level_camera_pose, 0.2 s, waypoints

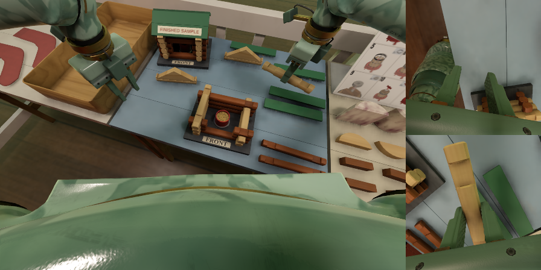R 271 344 350, 0 100 -1, 64 0 77, 23. L -206 311 262, -1 100 1, 63 0 78, 36. Base. Camera 1325, 0 92 39, 100 0 0
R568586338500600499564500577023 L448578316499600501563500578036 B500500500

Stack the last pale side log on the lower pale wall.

R568586338500600499564500577000 L448578315500600501563500578036 B501525431
